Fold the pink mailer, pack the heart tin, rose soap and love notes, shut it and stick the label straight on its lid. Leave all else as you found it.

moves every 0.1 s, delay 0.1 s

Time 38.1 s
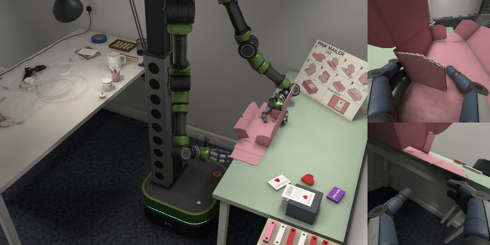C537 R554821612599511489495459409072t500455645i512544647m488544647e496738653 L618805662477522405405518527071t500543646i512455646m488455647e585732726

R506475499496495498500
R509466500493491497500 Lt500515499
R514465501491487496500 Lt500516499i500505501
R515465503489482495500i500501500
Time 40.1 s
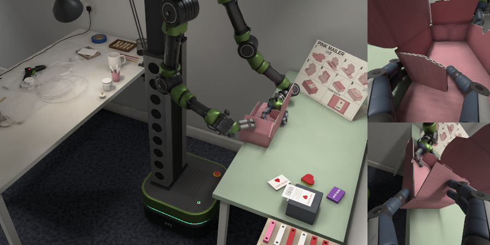C537 R575788629577535553560432458075t500452645i512544646m488544647e482738651 L618805662477522405405518527072t500545645i512456646m488455647e585732726

R508512513473507519500
R508515510475503521500t500504500 Li500502500
R507514505477498522500
R500512501477492515500i500500501
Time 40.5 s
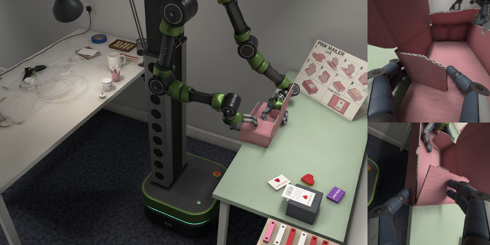C537 R577791632566569529575439475072t500455645i512544647m488544646e475737647 L618805662477522405405518527072t500545645i512456646m488455647e585732726

R492511499476487506500i500501500 Lt500520498i500502501
R485510499477481497500t500502501m500497501
R481508498480477493500
R482506495483473494500m500493501
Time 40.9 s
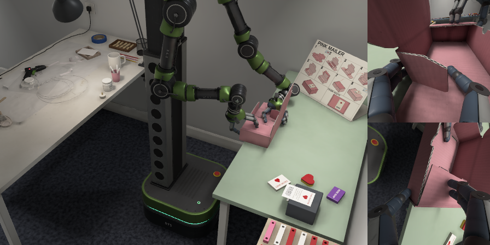C537 R576794632555582516583444501074t500456645i512546647m488549646e476737642 L618805662477522405405518527072t500545645i512457647m488455647e585732726

R486504492486471497500t500499500i500497500m500493500 Li500501500
R499503489491472499500t500498500i500496500m500493500
R511503487497476500500m500493500
R524504487504484499500i500495500m500494500 Li500500499
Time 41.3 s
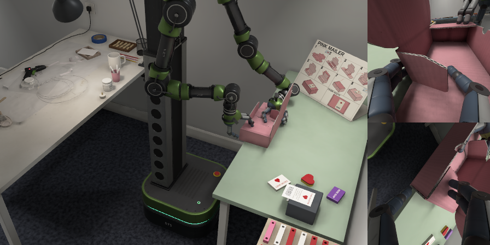C537 R572795631555581520573442536073t500456646i512547647m488546647e470736642 L618805662477522405405518527072t500545645i512457647m488455647e585732726

R531505489510491498500i500496500
R524504492509496499500
R513503495506499500500 Lt500520498
Rm500498500
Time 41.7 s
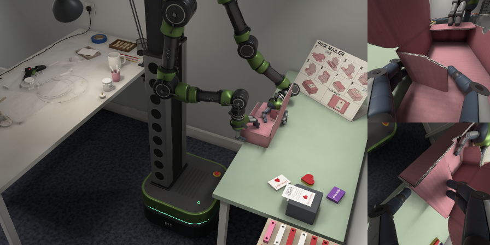C537 R581796627553578534566437542071t500455646i512543647m488543646e481739642 L618805662477522405405518527072t500545645i512456646m488455647e585732726

Ri500501500 Li500499500
Rt500500499
Ri500502500m500499500
Rt500502499i500497500m500498500
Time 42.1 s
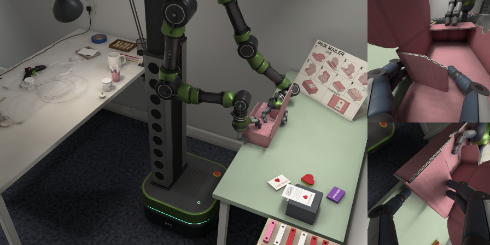C537 R582796627553577536565437541071t500455646i512543647m488543646e483739642 L618805662477522405405518527072t500545646i512456646m488455647e585732726

R502502499498496502500t500510500i500489500m500499500
R505503497495491503500t500512500i500488500
R508503496493487504500t500503500i500498500m500496500
R510502496491486504500t500503500i500499500m500493500
R509503497490487505500t500505500i500496500m500491500
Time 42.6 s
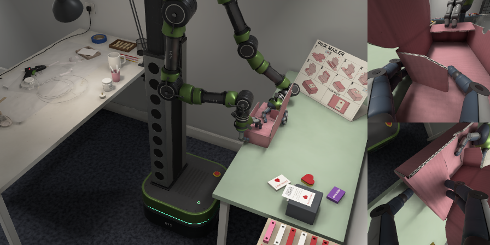C537 R583796627549579536564439547064t500460645i512539647m488542646e486739641 L618805662477522405405518527072t500545646i512456646m488455647e585732726

R506504498488489505500i500495499m500493500
R504506498487491505500t500506499i500494499
R502506498486492505500t500506499i500495499m500496500
R502507499485493505500t500506499i500495500m500495500
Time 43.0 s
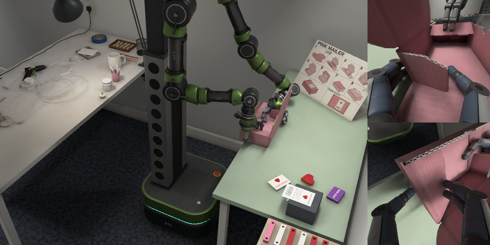C537 R586797626539587532558450565055t500464645i512535646m488535646e491740639 L618805662477522405405518527073t500545646i512456646m488455647e585732726

R501508499485493506500m500495500
R501509499485493507500t500504500i500496500m500495500
R500509498485493509500t500504500i500496500m500495500
R500509498485494509500t500504500i500496500
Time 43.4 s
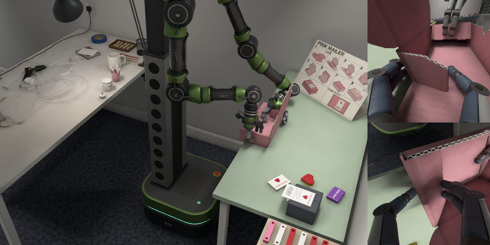C537 R587799625531593520554466577046t500469644i512531646m488532646e494740638 L618805662477522405405518527073t500545646i512456646m488455647e585732726

R500510498486494510500t500504500i500496500m500496500
R499508498489496508500i500496500m500496500
Rt500503500i500496500m500496500
Rt500504500i500496500m500496500
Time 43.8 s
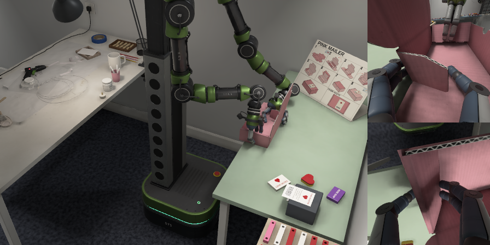C537 R587802624519598506551484585038t500473645i512528646m488528646e499740637 L618805662477522405405518527073t500545646i512456646m488455647e585732726

Rt500505499i500496499m500496499
Rt500506499i500495499m500495499
Rt500506499i500494499m500494499
Rt500506498i500494499m500494499
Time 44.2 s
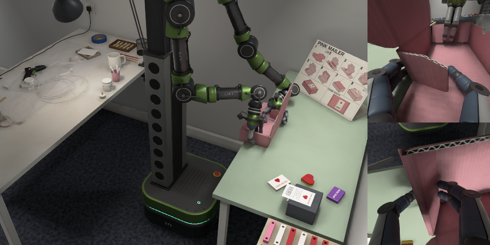C537 R587803624518598504551487585032t500476644i512525646m488525646e500740637 L618805662477522405405518527073t500546646i512456646m488455647e585732726

Rt500507498i500494499m500493499
Rt500509498i500494499m500494499
R500500500499499501500t500510498i500494499m500494499
R499500499498497502500t500511497i500494499m500494499
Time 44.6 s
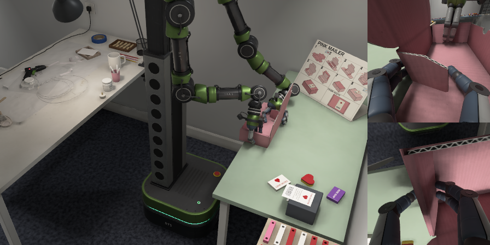C537 R587803624518598504551487585026t500478644i512520645m488521645e500740637 L618805662477522405405518527073t500546646i512456646m488455647e585732726

R499500499497496503500t500512497i500494499m500493499
R499500499496495504500t500512496i500494498m500493498
R499500499496496504500t500512496i500494498m500493498
R499499499497496504500t500513495i500493498m500493498
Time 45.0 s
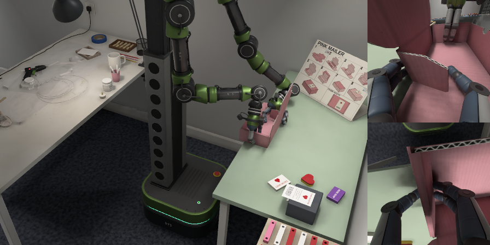C537 R586803623515599502549491587016t500482644i512516645m488516645e500740637 L618805662477522405405518527073t500546646i512456646m488455647e585732726

R499498498497497503500
R499497499t500512495i500494498m500494498 Lt500519497
R500496499t500512495i500493498m500494498
R500496499t500512495i500493498m500493498
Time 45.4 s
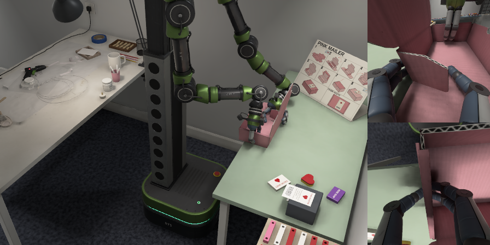C537 R585804622510599499545497589006t500488642i512511644m488511644e502740637 L618805662477522405405518527073t500546646i512456646m488455647e585732726

R500496499t500513495i500492498m500492498
R500496498499499500500i500490497m500491497
R500496499t500514494i500488496m500489496
Rt500515493i500486495m500487495 Lt500518498
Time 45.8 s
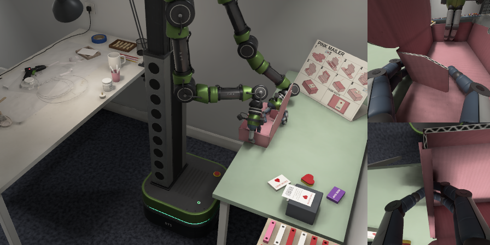C537 R585803622510599498544497590005t500490643i512511645m488511645e501740637 L618805662477522405405518527073t500546645i512456646m488455647e585732726

R500497499t500516492i500485494m500486494
Rt500517491i500484493m500485493
Rt500518491
Ri500483492m500484493 Lt500518499
Rt500519490i500482492m500483493
hold
Rt500514493i500487495m500487495 L494509501
R500499500499501500500t500504498i500496498m500496498 L494508501
R500501501t500499500i500501500m500501500 L494507501t500517498
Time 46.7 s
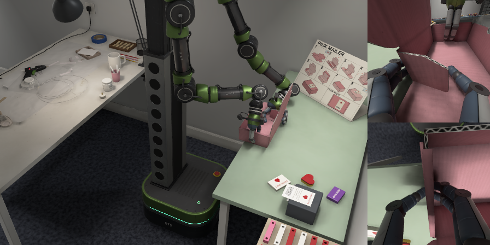C537 R585803622510600498544498590004t500490643i512511645m488511645e501740637 L618805662477521405405517527073t500546646i512456646m488455647e585732726

R500501501499501499500t500498500i500502500m500502500
R500497500500501499500t500497500i500503500m500503500
R499486499504502496500i500503500m500503500
R499473499508502494500t500498499m500502499
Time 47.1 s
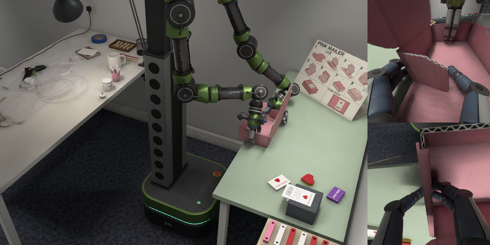C537 R585803622510599497545498589010t500487644i512514646m488514646e501740637 L618805662477522405405518527073t500546646i512456646m488455647e584732726

R498462499512502494500i500501499m500501499
R497459497514500496500
R494466489515499499500m500499499 Lt500516498
R492478483513498502500t500502500i500498499
